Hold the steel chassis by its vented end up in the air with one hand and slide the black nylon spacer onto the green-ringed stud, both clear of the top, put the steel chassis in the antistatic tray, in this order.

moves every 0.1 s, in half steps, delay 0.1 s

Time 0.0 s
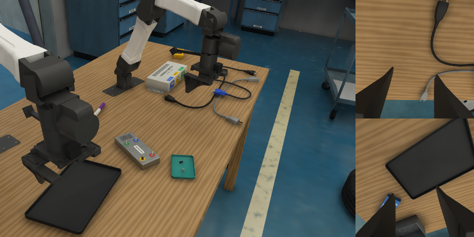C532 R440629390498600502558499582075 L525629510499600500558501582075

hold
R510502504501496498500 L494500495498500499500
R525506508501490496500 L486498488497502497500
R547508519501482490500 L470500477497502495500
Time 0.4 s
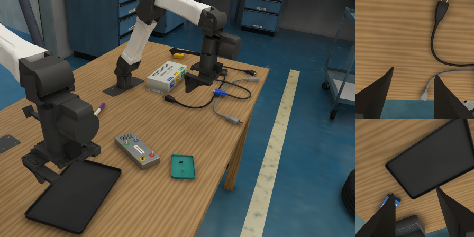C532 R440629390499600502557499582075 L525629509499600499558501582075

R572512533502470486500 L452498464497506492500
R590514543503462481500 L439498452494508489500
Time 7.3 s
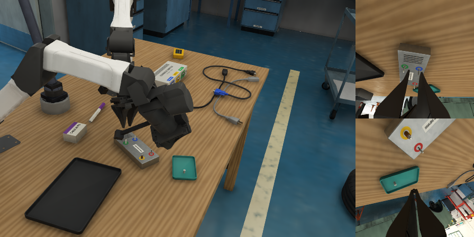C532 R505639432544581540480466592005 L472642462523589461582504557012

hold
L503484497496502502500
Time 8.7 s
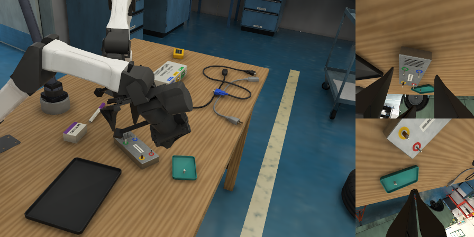C532 R505639432544580540481465592005 L469644463528587460579502561075

L494532500500496494500
L501544498
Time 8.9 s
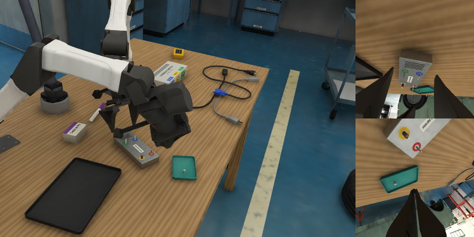C532 R505639432544580540481465592005 L468645463530587460578502563075

L508552497503498500500
L508550499
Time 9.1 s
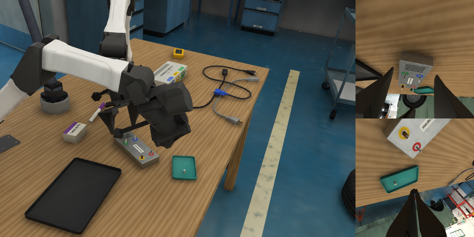C532 R505639432544580540481465592005 L468647463531586459577502563075

L507540501
L506526502503500500500
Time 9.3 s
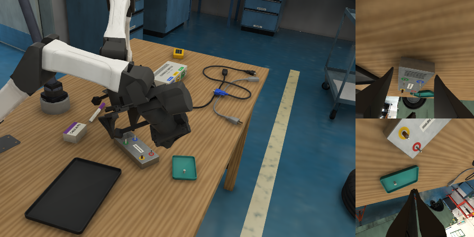C532 R505639432544580540481465592005 L469651462531586460577502564075

hold
hold
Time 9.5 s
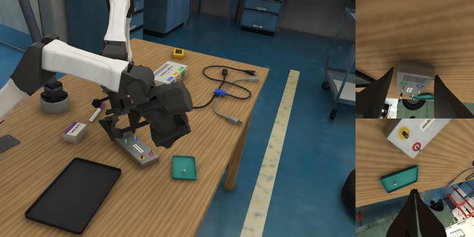C532 R505639432544580540481465592005 L469653462531586460577501564075

hold
L506512502
L506514502
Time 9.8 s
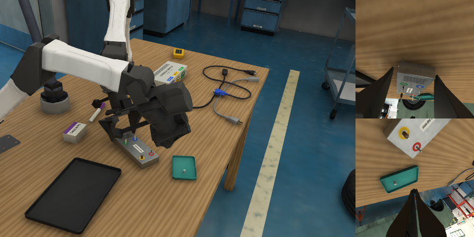C532 R505639432544580540481465592005 L469653462531586460577501564075

L506516502
L503516503
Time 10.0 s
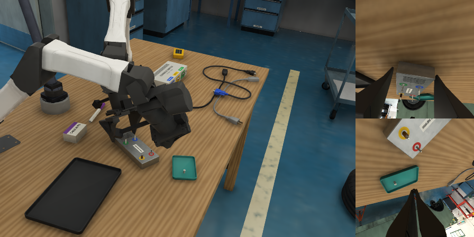C532 R505639432544580540481465592005 L469653462532586460577501564075

L503514503
hold
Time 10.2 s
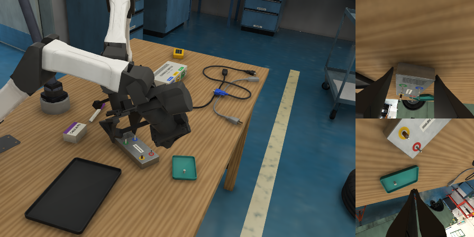C532 R505639432544580540481465592005 L469654462532586460577501564075

L503512503502500501500
L503512503502500501460
L503512503502500501460
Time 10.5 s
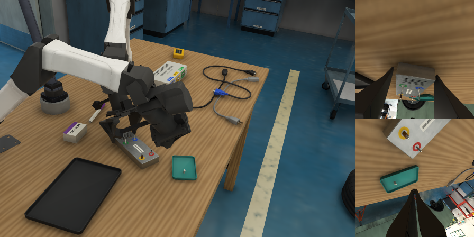C532 R505639432544580540481465592005 L469654462532586460577501564075

L502512504503500500460
L502512504503500500490
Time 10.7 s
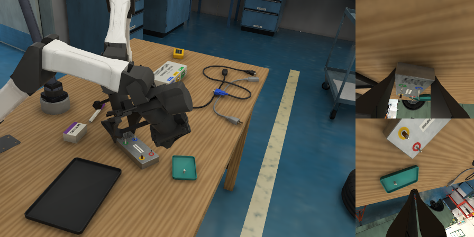C532 R505639432544580540481465592005 L469654462531586460577502564064

L502512504502500501490
L502512504502500501490
L502512504
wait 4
R491496495505504504500 L499474486493502499500
R484492491509510508500 L497438470484502497500
R474486490515520513500 L495416469483502496500
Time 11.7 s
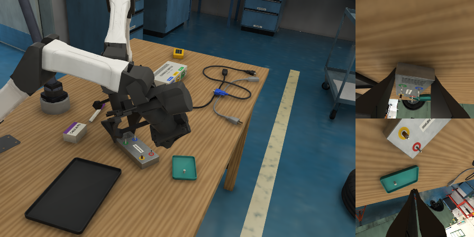C532 R505639432544580540481465592005 L469654461531586460577501564064

R469476489520528517500 L498404469481504497500
R461468490524532521500 L502404467
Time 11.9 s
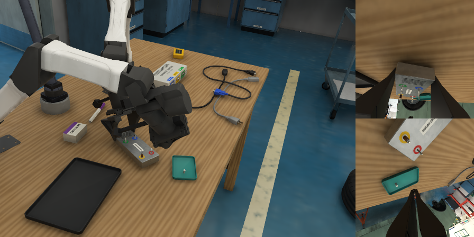C532 R504638431543580541486461591005 L469651462531586460577501563064

R460458491526534522500 L508414470483506498500
R458456493526536522500 L509436471489508498500
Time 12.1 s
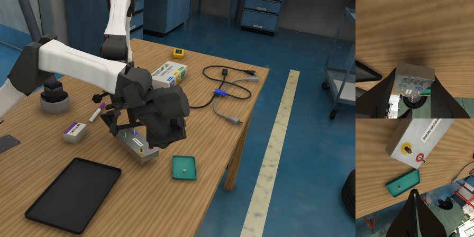C532 R501637430542581542497455589005 L469646461531586459578502563064

R460456494526536522500 L508458473493510499500
R460460494526536522500 L511466472493510499500
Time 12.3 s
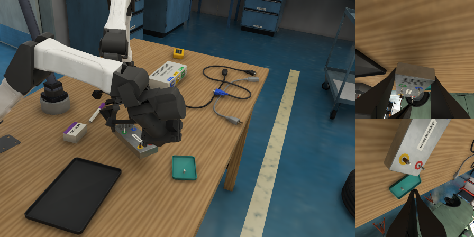C532 R498635430541580543509449586005 L469642460530585457579502561064

R461462496527536524500 L512468468493510499500
R461464496527536524500 L512470465494512498500
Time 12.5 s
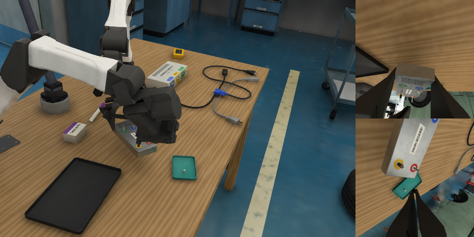C532 R495632429540580545521444580005 L469641459528586457581503558064

R464464495527536524500 L510472467494512498500
R466466497527536524500 L509472468494512498500
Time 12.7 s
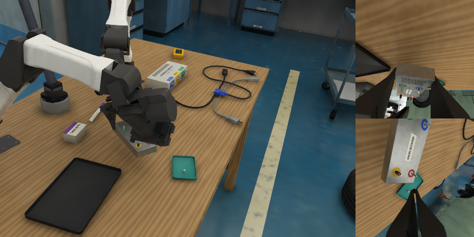C532 R493630429539579547533441573005 L470639458527586456583502555064

R469466497527536524500 L509470468493512499500
R469468497526536525500 L510468467491512498500
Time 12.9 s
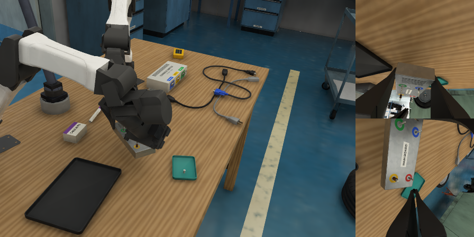C532 R490628428538579548545438565005 L470639457525586456585502552064

R469468497526536525500 L512468465491512498500
R469470497526536525500 L512466465493510496500
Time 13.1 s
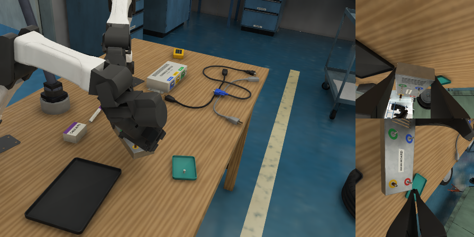C532 R488626428538578550555438555005 L470637456523586455587502549064

R469470497526536522500 L509466465491510498500
R470472495526536522500 L510466467490512496500
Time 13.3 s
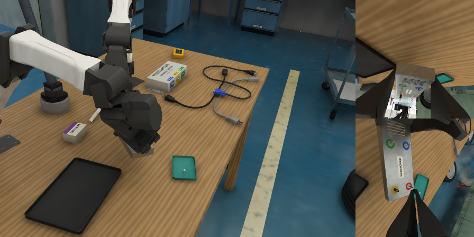C532 R486625427537577552565439545005 L471636455522586454589501546064

R470472495526534525500 L513466466490512496500
R470472495526534525500 L513466466490512496500
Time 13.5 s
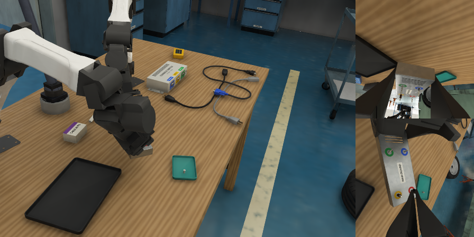C532 R483623427537576553573441533005 L471635453521586453590501543064

R470472495526534525500 L515466465491512498500
R469472497527534526500 L515466468490512499500
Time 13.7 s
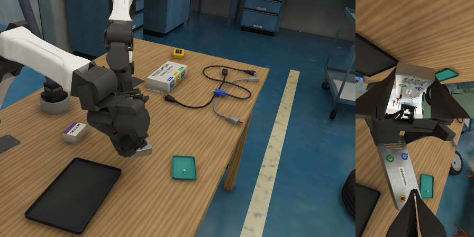C532 R481621426536575555582446519005 L472633452520586452592501539064

R469472497527534526500 L516466469489510498500
R470474498527534526500 L516466469489510498500
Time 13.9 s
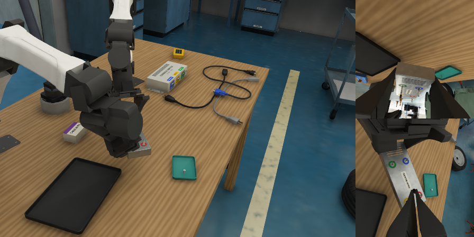C532 R479620426536574556586450510005 L473632451518586452593501536064

R471474496526534525500 L515470471490510496500
R474474496527534524500 L515470471491510498500
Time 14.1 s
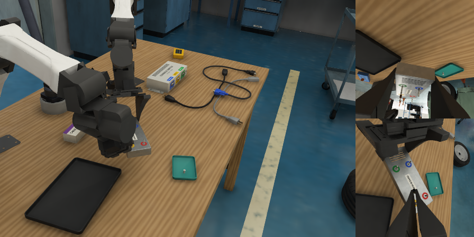C532 R477619426536573558590457498005 L474631450517585450594501534064

R476474497529534525500 L515470471491510498500
R476476497530532526500 L515470471490510499500
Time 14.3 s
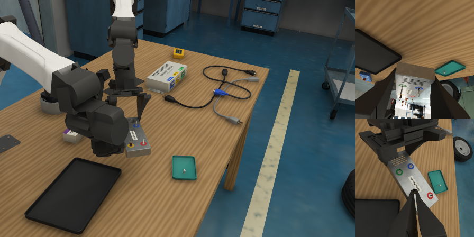C532 R475617425536571560592464487005 L474630449516585450595501531064

R479478500529532528500 L515470471489510498500
R483480501527532526500 L516470472489510498500
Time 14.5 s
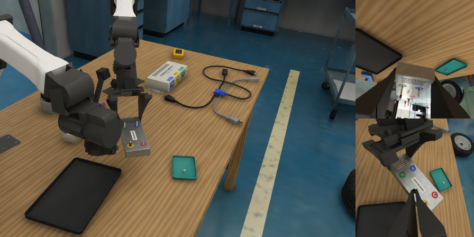C532 R474616425537569562593473476005 L475629448514585450596501528064

R489482506527532524500 L516470472490512496500
R494486522524528521500 L518470470491512498500
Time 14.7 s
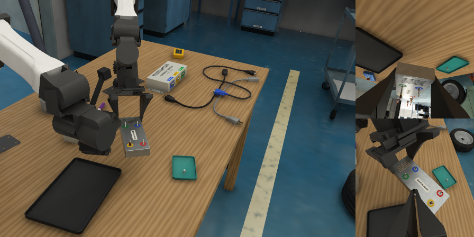C532 R472615425537567564592482466005 L476629447513585449597501525064

R502492534521522518500 L518468470490514499500
R507496535515514513500 L516470472490512499500
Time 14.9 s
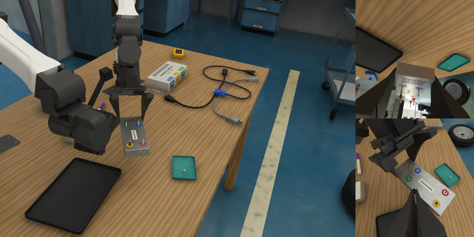C532 R472615426537565566590492457005 L477628446511585448598500522064

R508496533 L514472475
R504496522504502501500
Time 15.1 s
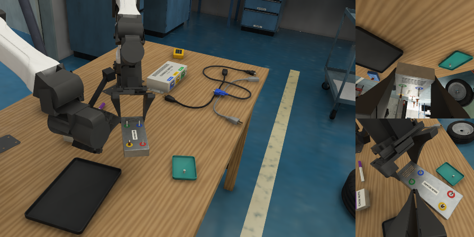C532 R472615428538564567588498452005 L478627446509585448598501518064

hold
hold
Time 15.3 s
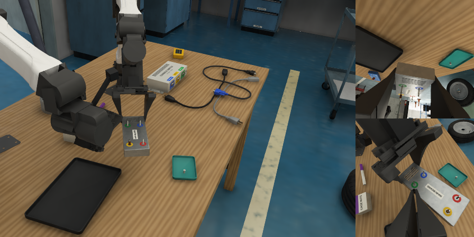C532 R473615430537564567587500451005 L478626445508585448599501517064

hold
R501496508501500498500
R502502510500500500500
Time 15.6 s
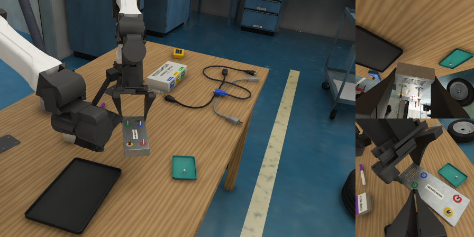C532 R473615430538564567587500451005 L478626445509585448599501517064

R506504518500500503500
R509504523
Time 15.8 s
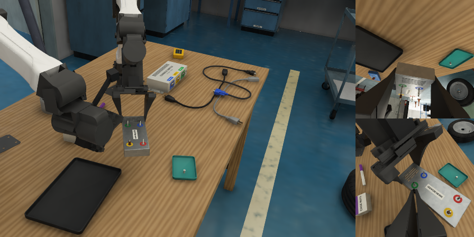C532 R473616430537564567587501451005 L478626445509585448599501517064

R512514529500500506500
R512524529501500508500
